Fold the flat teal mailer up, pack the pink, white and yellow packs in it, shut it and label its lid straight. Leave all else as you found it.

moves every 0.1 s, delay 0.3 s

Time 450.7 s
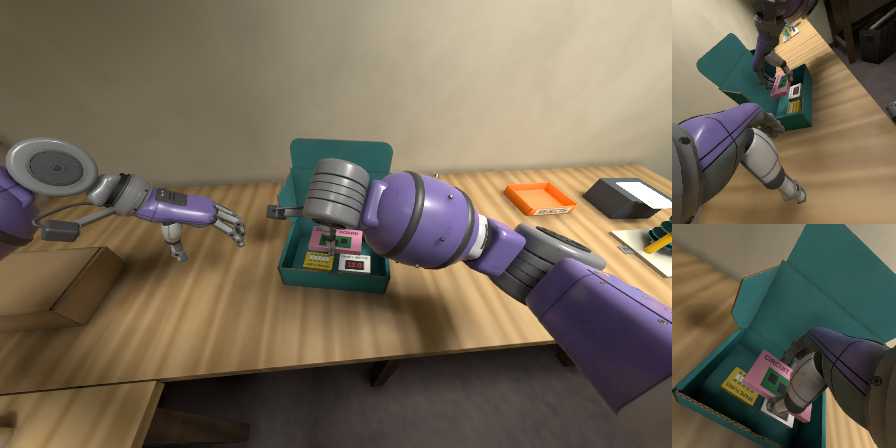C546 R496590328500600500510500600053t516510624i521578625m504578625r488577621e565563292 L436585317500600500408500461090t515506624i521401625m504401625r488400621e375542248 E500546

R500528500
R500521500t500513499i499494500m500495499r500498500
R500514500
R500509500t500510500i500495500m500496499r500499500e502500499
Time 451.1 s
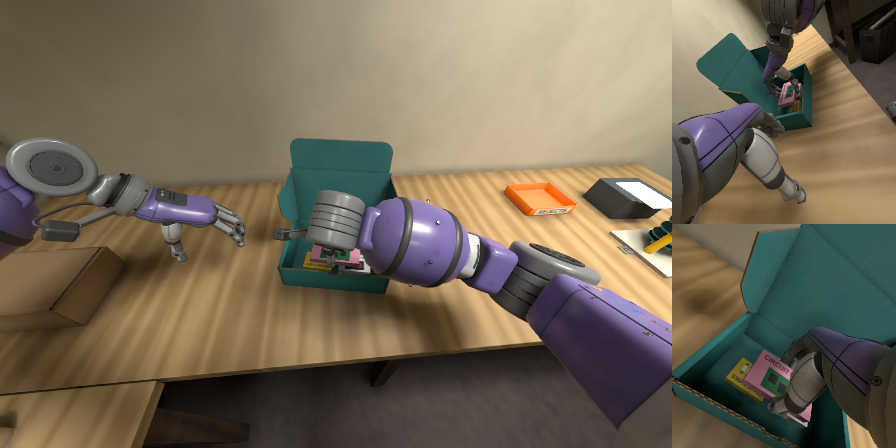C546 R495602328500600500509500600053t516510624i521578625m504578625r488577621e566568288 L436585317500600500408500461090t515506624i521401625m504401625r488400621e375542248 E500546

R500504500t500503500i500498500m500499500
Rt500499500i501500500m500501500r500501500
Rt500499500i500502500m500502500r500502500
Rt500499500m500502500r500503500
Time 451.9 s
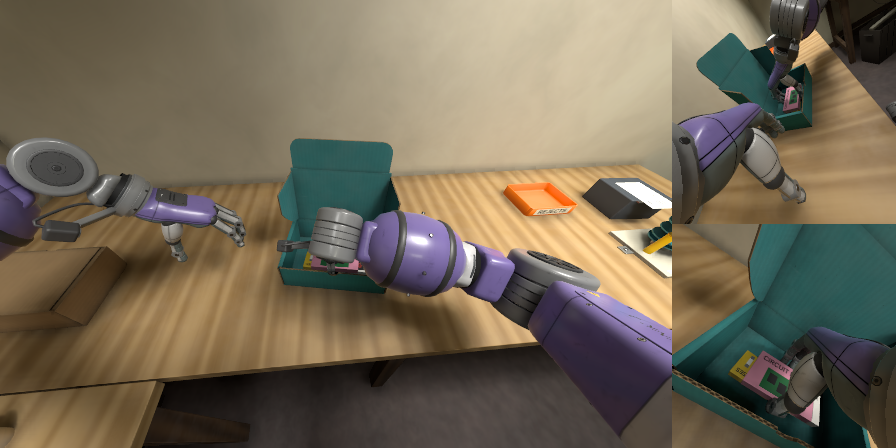C546 R495608329500600500509500600058t516508625i521580626m504580625r487580622e567570287 L436585317500600500408500461090t515506624i521401625m504401625r488400621e375542248 E500546

Rr500503500
hold
Rt500501500
hold
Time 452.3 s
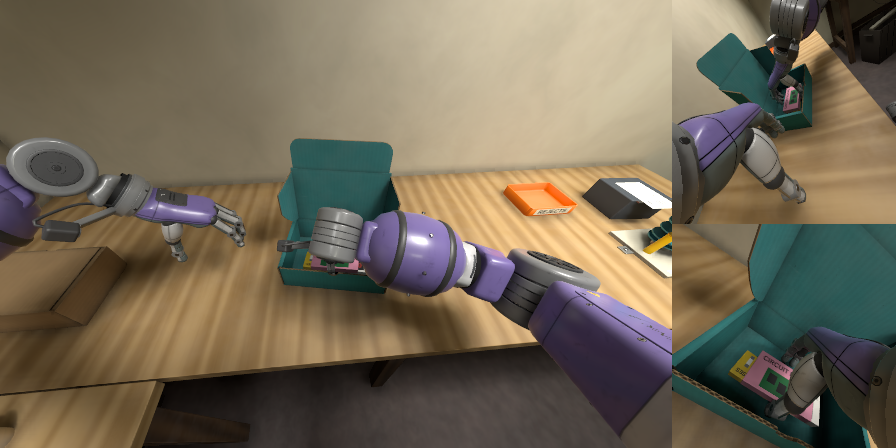C546 R495608329500600500509500600068t515505625i521588626m504588625r487588622e567570287 L436585317500600500408500461090t515506624i521401625m504401625r488400621e375542248 E500546

hold
R500485499t500505500i500496500m500495500r500495500 L501497502499499497500t500494500i500506500m500505500r500506500
R501469498 L501493504498498494500t500488500i500512500m500511500r500512500
R504457495500496500500t500504500i500496500 L501491506498497492500t500488500i500512500m500512500r500513500
R509458491500492500500t500508500i500496500m500498500 L501491506497496491500t500490500i500505500m500511500r500506500
R515469487500486500500t500501500i500499500m500499500 L502489507497496490500t500495500i500505500m500505500r500505500
R520485485500482500500e535488491 L503488507497496489500t500496500m500501500
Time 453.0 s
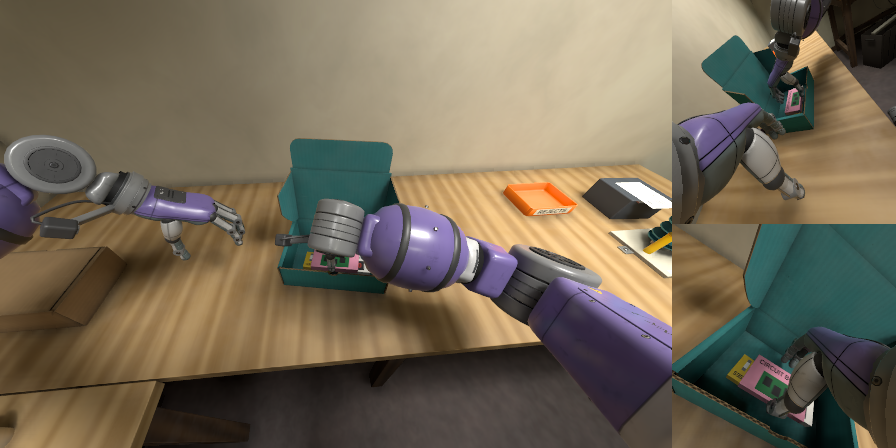C546 R496602328500600500509500600061t515508625i521585626m504585625r487585622e566569288 L437584318504600499408503460077t515499624i521408625m504406625r488406621e375542248 E500546

R523493484500480500500 L503487508497495489500t501486499i500510500m500503499
R523494484500480500500 L503488508497495489500t500497500i500502500m500502500
R522495483499480500500 L502488508497495489500t500503500i500498500m500501500
R522495484499480500500 L502488508497496489500
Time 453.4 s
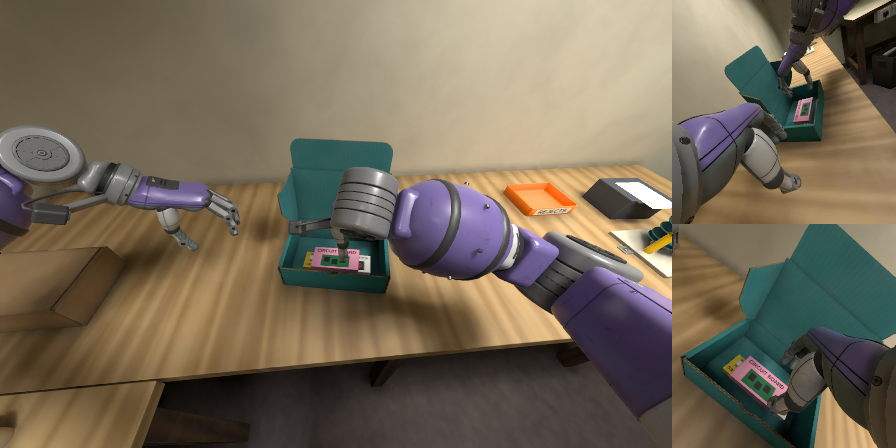C546 R501590323500600500492500600056t515512625i521582626m504583625r487584622e575563288 L438580320518598495412514455059t515490624i521416625m504416625r488415621e375542248 E500546

R525493486500481502500 L502488508497495489500
R528491488501482504500 L502488508497495489500
R534487493501485509500 L504488509497495489500
R539482498502489515500 L506488511497496489500
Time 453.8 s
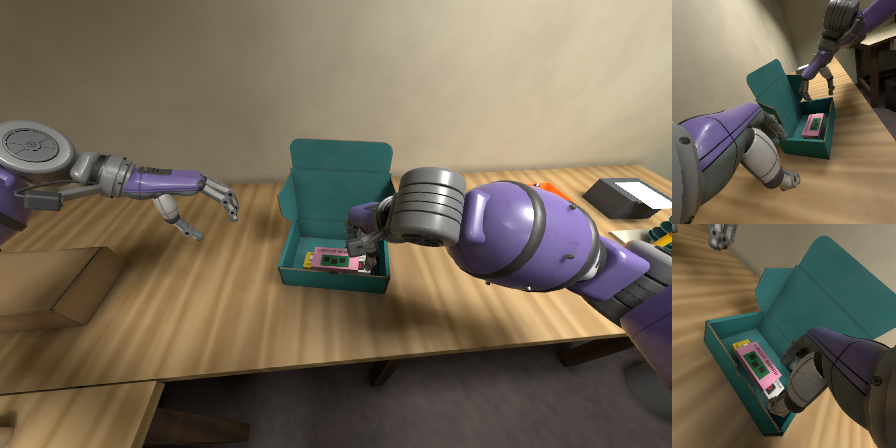C546 R510587317500600500464500593057t515511624i521583626m504583625r487584622e591559280 L440574324533594493418525448056t515488624i521417625m504417625r488416621e376543249 E500546

R542480503502492518500 L508488513497496489500
R541479505502494519500 L509489516497496490500
R540478506502494520500 L512489521497495490500
R540478507502494520500 L516490525497496491500
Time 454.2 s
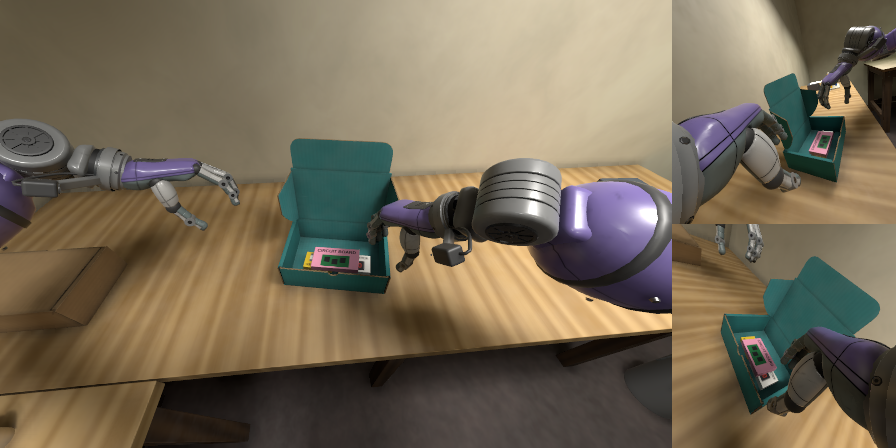C546 R525581314485599502444490582057t515511624i521583626m504583625r487584622e614548256 L442568328550586491427536441057t515489624i521417625m504417625r488416621e377546251 E500546

R538479509502495520500 L519490527498496492500
R533479514502497519500 L520491527498497492500e514507522
R517479527502499519500 L519492527498497492500
R499481539501501518500e492522526 L520493527498497493500
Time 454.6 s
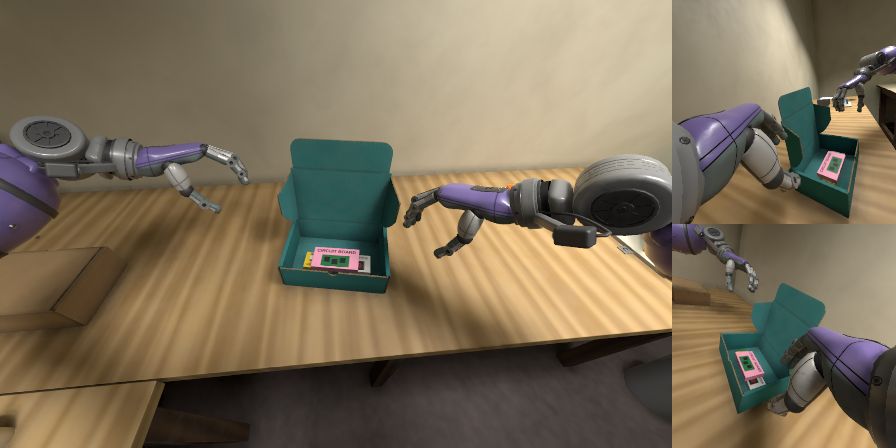C546 R539573315462592502442474577057t515511624i521583626m504583625r487584622e621538241 L447564335560579491435542436057t515489624i521417625m504417625r488416621e380549257 E500546

R484484547500503516500e487528538 L522498524498497494500
R478485549499505513500 L524502520499497494500
R472493545499505511500 L523507514499497495500
R471500537500504509500 L520508508
